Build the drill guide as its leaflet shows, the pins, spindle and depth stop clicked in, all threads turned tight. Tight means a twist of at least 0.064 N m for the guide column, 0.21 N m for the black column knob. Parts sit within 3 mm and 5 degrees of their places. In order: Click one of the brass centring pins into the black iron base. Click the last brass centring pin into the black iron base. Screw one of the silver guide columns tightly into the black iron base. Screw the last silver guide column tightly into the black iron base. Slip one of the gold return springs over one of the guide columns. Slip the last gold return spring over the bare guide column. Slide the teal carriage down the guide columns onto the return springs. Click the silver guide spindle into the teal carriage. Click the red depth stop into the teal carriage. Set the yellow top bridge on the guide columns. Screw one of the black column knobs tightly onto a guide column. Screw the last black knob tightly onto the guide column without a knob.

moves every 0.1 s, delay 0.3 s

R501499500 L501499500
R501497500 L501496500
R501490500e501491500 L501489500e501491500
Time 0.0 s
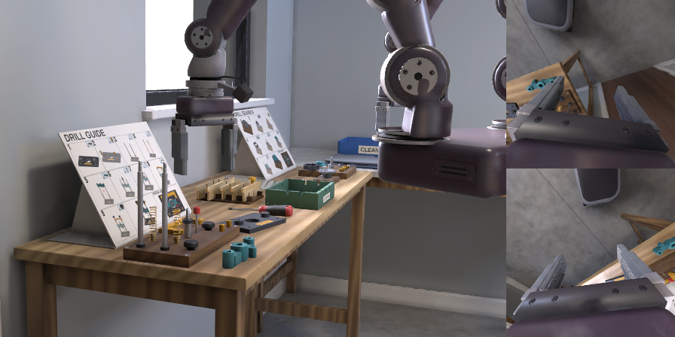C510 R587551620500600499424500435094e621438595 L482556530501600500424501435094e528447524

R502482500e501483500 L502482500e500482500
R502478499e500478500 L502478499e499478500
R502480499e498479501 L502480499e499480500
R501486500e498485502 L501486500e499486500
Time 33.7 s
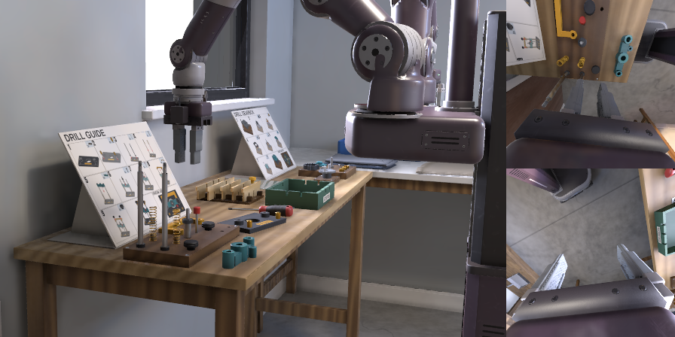C510 R614541683499600500417499556094e600429643 L466560592500600500597500475028e507454564

L483491488500458501500
L485497493500470500500
L491502496500482500500
L496505498
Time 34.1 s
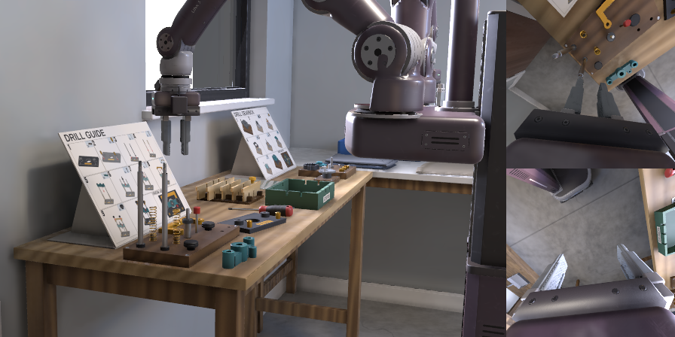C510 R614541683499600500417499556094e600429643 L460555585500600500589500546028e505452559

L500505499
hold
hold
hold
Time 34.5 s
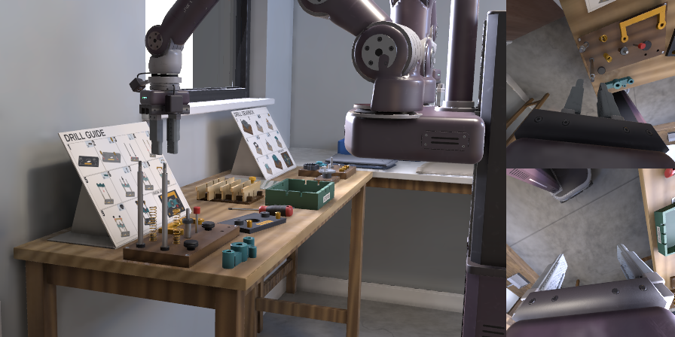C510 R614541683499600500417499556094e600429643 L456556584500600500576500565028e503454559

L500499498500500500500
L500500499
L500504500
L501510502
L500518502
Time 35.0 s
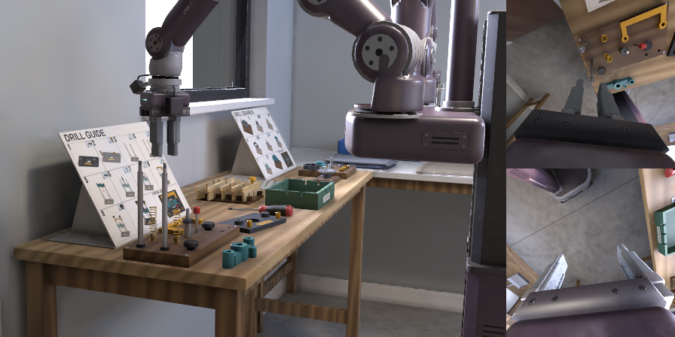C510 R614541683499600500417499556094e600429643 L456557584500600500576500565028e503455559

L500526502
L500532501
L501533499
L501528498
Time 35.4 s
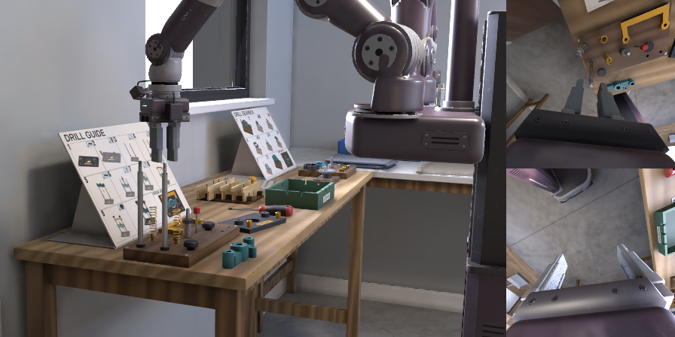C510 R614541683499600500417499556094e600429643 L456562585500600500576500565028e501459561

L501521499
L501512499
L501506499
hold
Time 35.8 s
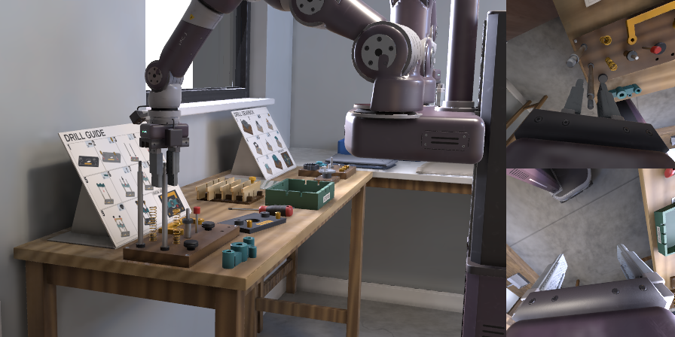C510 R614541683499600500417499556094e600429643 L456575585501600500576500565028e497467563

hold
L501499499500500501472
hold
hold
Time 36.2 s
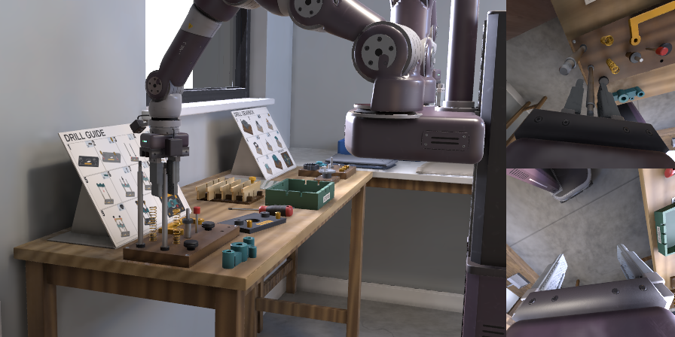C510 R614541683499600500417499556094e600429643 L456578585500600500576500565028e497469563

hold
hold
L500498498
L500495498
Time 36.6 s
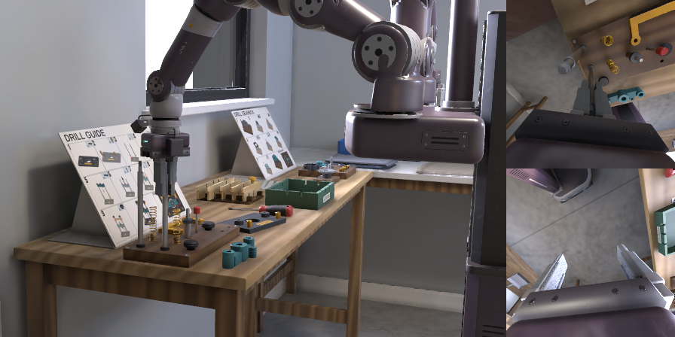C510 R614541683499600500417499556094e600429643 L456578585500600500576500565012e497468563

L500489499
L500483499500500500500
L501481499
L501484498
L501489499
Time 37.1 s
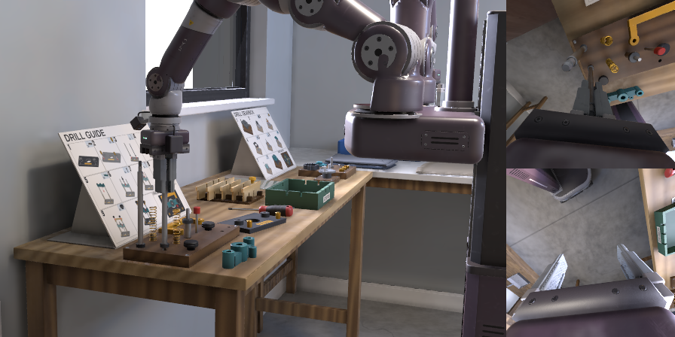C510 R614541683499600500417499556094e600429643 L456575585500600500576500565012e498466563

hold
L501498499
hold
hold
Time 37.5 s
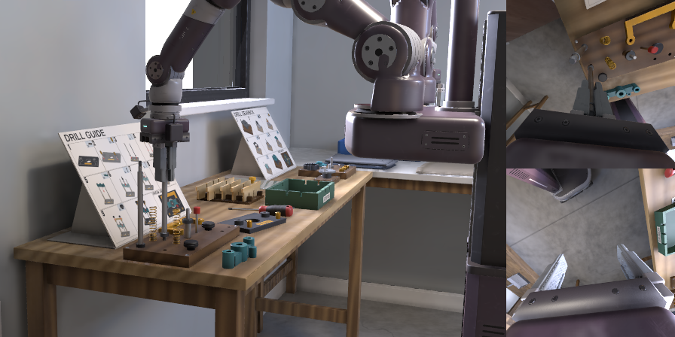C510 R614541683499600500417499556094e600429643 L456570585500600500576500565012e499463562

L501493499
L501485499
L501473499
L502462500
L509460507500503500500
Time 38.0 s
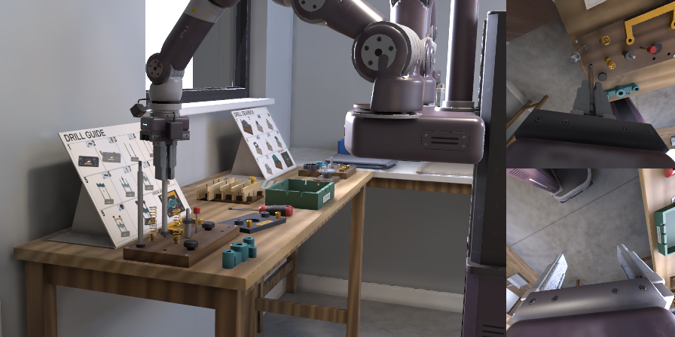C510 R614541683499600500417499556094e600429643 L456567586500600500576500565012e500461562

L518468517500506500500
L528481529500510500500
L537492539500513499500
L542499543500515499500
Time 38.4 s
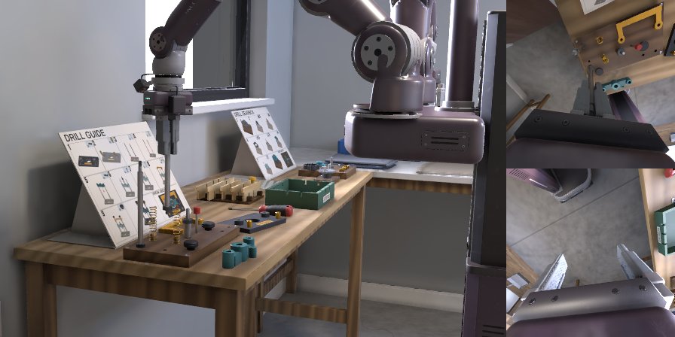C510 R614541683499600500417499556094e600429643 L460553589499600500579500561012e507452561

L543502544501516499500
L543503544501516500500
L543503545501516500500
L542503545501515500500
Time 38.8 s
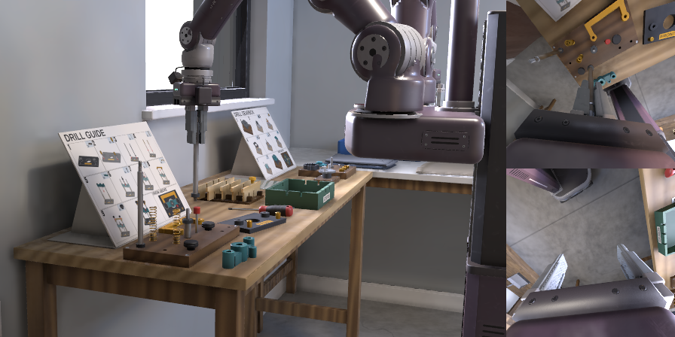C510 R614541683499600500417499556094e600429643 L476552607500600500590500544012e515450571

L542503544501515499500
L542503543500515499500
L540503542500514500500
L532502534501510500500
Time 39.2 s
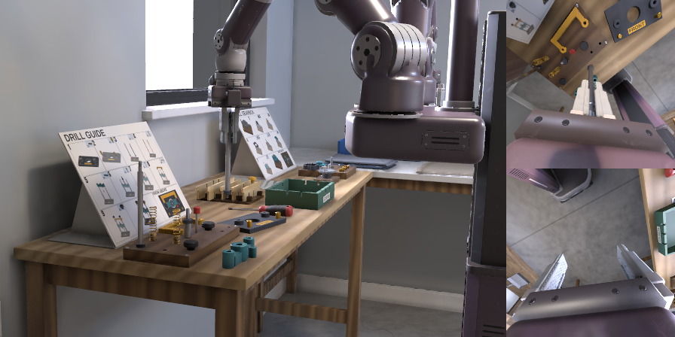C510 R614541683499600500417499556094e600429643 L493554626500600500597500522012e524453581

L523501523501507500500
L512500511501504499500
L504500503
hold
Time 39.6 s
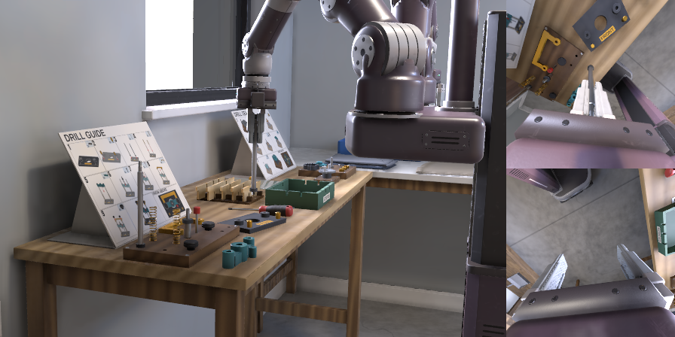C510 R614541683499600500417499555094e600428643 L506555641500600499600500507012e531458590

L500499499
hold
B501495500
B504484499
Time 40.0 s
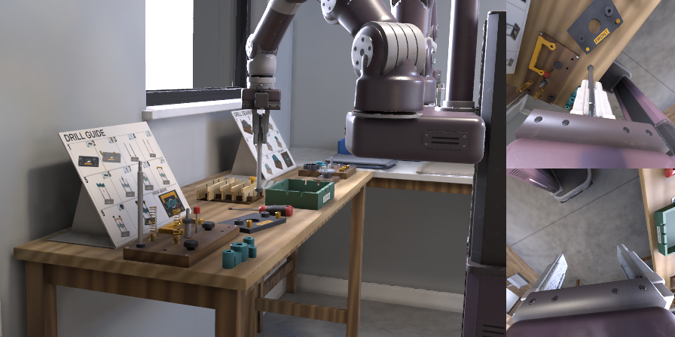C510 R614541683499600500417499556094e600428643 L507555642501600500600500505012e531458590

B507470498
B510459498
B512451498
B513447498
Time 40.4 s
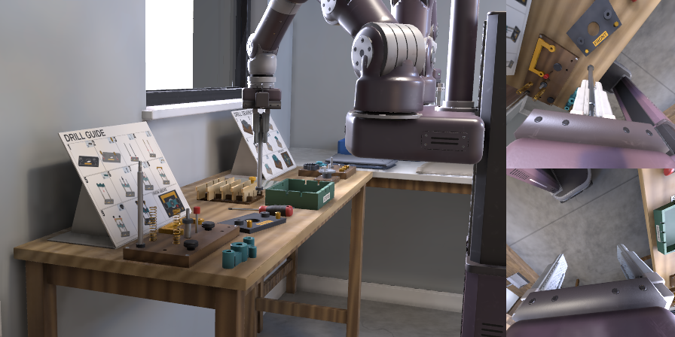C510 R615540687499600501417499556094e600429649 L508555647500600501600499505012e532458597

B512448497
B511455498
B508466498
B505479499
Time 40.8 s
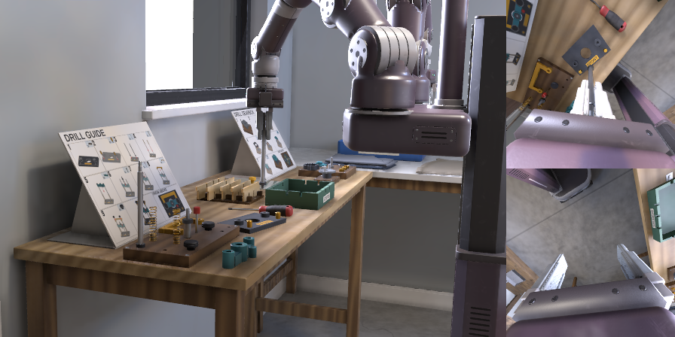C510 R618541712499600499417499556094e603429671 L511555673500600499600500504012e534459620

hold
hold
hold
hold
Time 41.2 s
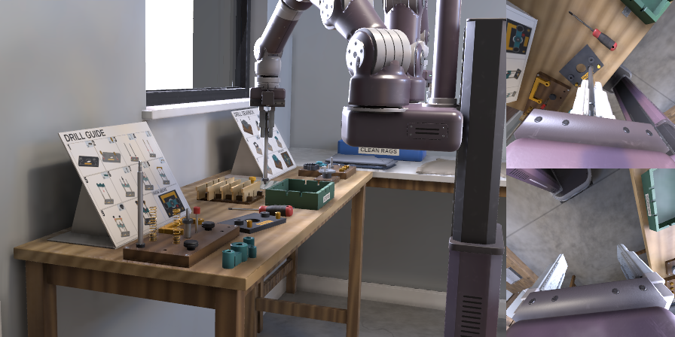C510 R619541722499600500418499557094e604428680 L512555683500600500600500504012e535458629

hold
hold
hold
hold
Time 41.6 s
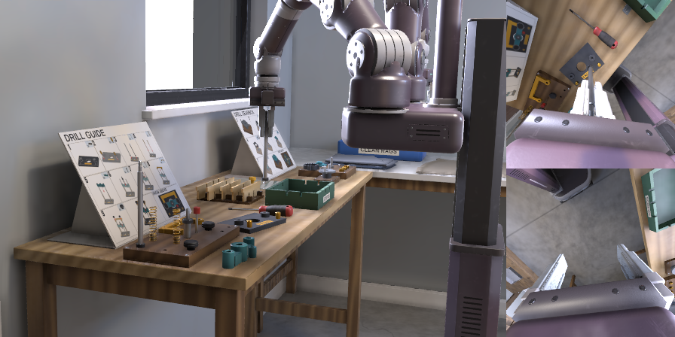C510 R619541721499600500418499557094e604429681 L512555682500600500600500504012e535458630

hold
hold
L501506500
L501516501
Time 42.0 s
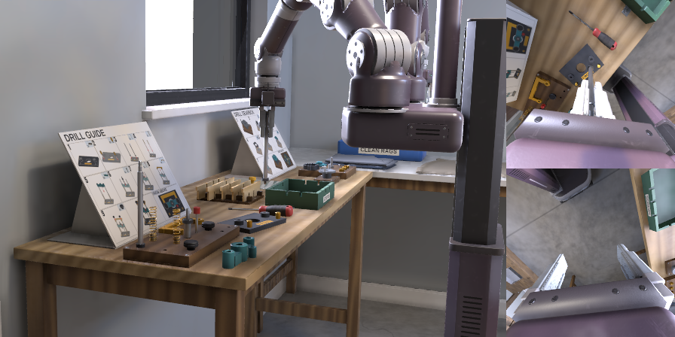C510 R619541721499600500418499557094e604428681 L512555682500600500600500504012e535458630

L501529502
L501536502
L501532501
L501521500501501501500
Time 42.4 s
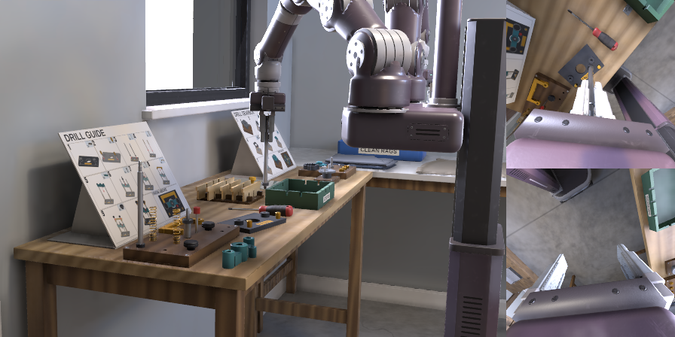C510 R619541721499600500418499557094e604429681 L512562683500600500600500504012e534463632

L501510499
L502503498500500500500
hold
hold
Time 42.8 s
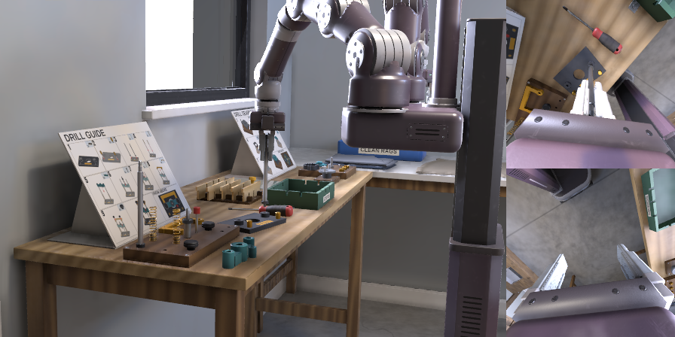C510 R619541721499600500418499557094e604428681 L512573683500600500600500503012e534469635

L500499499
L500500500
L500501500
L500502500
L501502499
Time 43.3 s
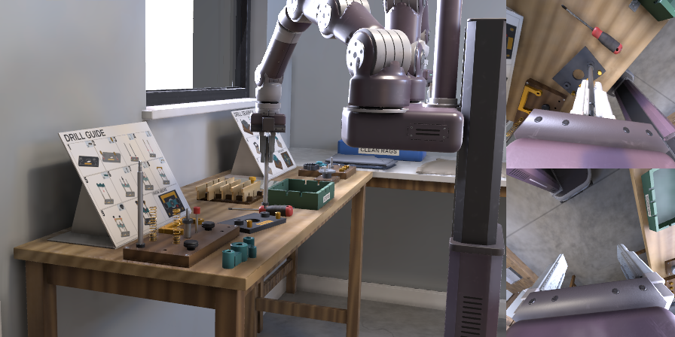C510 R619541721499600500418499557094e604428681 L513573684500600500600500503012e534470635

L501501499
L501500498
hold
L500499499
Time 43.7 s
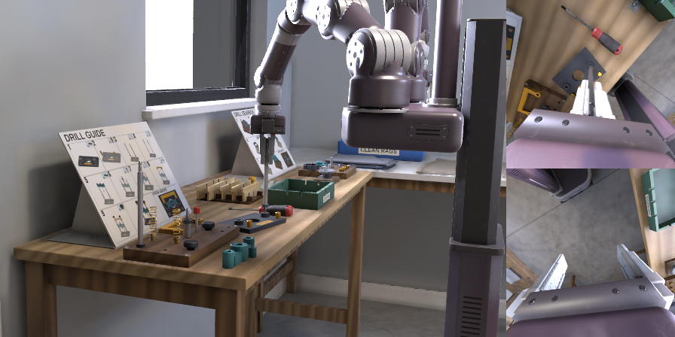C510 R619541721499600500418499557094e604428681 L513574684500600500600500503012e533471636

hold
hold
hold
L500500499
L500502499
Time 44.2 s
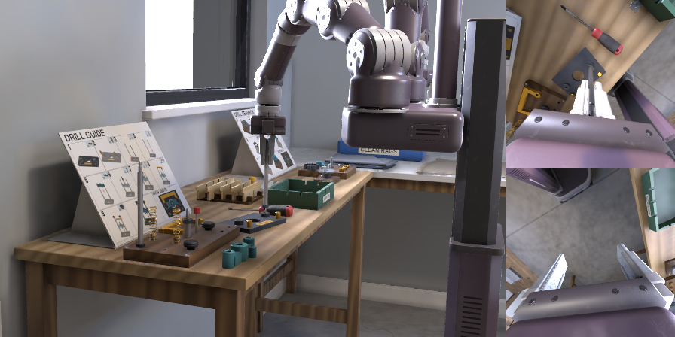C510 R619541721499600500418499557094e604428681 L513574684500600500600500503012e533471636

L500504499
L501504499
L501504499
L500502499
L500501499
